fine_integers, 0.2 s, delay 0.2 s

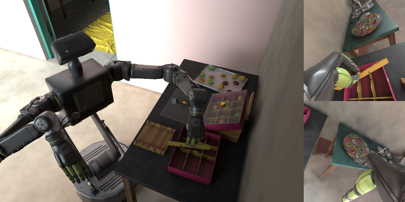R 424 -250 237, 0 0 -100, 100 0 0, 96, tips 15 -12 123, 21 106 124, 4 106 125, -13 107 122, -28 104 102. L 618 204 170, 0 -9 -100, -68 73 -7, 0, tips 14 -39 124, 24 -52 126, 6 -53 125, -10 -42 56, -22 -42 51. Base. Camera 990 -346 1053, -54 48 -69, 67 74 -2
42409,-25030,23732,-22203,-22190,16,9600,1494,-1204,12306,2112,10566,12424,394,10634,12532,-1255,10669,12162,-2815,10436,10223,61765,20386,16952,11431,-28921,1319,0,1437,-3933,12389,2358,-5243,12565,568,-5314,12531,-966,-4218,5617,-2194,-4192,5060,0,0,0

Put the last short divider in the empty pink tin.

42394,-25035,23745,-22204,-22192,5,9600,1492,-1200,12307,2112,10562,12425,393,10631,12533,-1256,10666,12164,-2815,10434,10224,64840,20599,12443,7631,-30035,1279,1,1574,-5022,12001,2254,-4683,12390,620,-4813,12272,-978,-4198,5641,-2149,-4152,5090,-1,-2,1
